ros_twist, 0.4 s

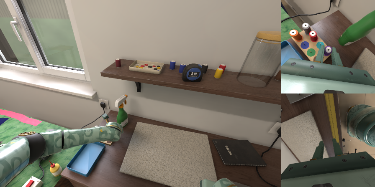R 316 -120 935, 24 1 -97, -97 -1 -24, 29. L 555 350 857, 53 41 -74, 62 -79 0, 23. Base. Head 18 34. Camera 124 28 1477, 79 26 -56, 31 -95 0

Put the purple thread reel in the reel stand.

right_twist: {linear: {x: 0.000, y: 0.000, z: 0.000}, angular: {x: 0.00, y: 0.00, z: 0.00}}
right_gripper: {position: 0.029}
left_twist: {linear: {x: 0.001, y: 0.000, z: 0.001}, angular: {x: 0.00, y: 0.00, z: 0.00}}
left_gripper: {position: 0.038}
cmd_vel: {linear: {x: 0.000, y: 0.000}, angular: {z: 0.000}}
head: {pan: 0.00, tilt: 0.00}
